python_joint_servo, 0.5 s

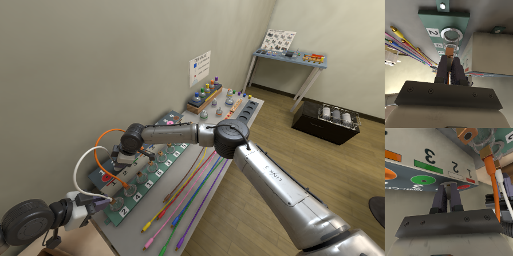R joints 85 8 -92 73 98 -51 -19, 600 124 123, 10 58 -81, -98 18 1, 12. L joints 98 59 -115 117 99 -37 -22, 482 203 95, 19 -56 -81, 94 33 0, 12. Torso joints 423. Base. Camera 233 -34 612, 62 -30 -73, -43 -90 0
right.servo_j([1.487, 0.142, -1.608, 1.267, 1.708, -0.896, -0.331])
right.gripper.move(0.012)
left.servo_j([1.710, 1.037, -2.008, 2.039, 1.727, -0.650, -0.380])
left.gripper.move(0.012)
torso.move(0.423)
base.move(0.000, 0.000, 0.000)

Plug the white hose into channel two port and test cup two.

right.servo_j([1.477, 0.142, -1.630, 1.280, 1.683, -0.897, -0.309])
right.gripper.move(0.000)
left.servo_j([1.695, 1.026, -2.027, 2.045, 1.682, -0.650, -0.342])
left.gripper.move(0.000)
torso.move(0.422)
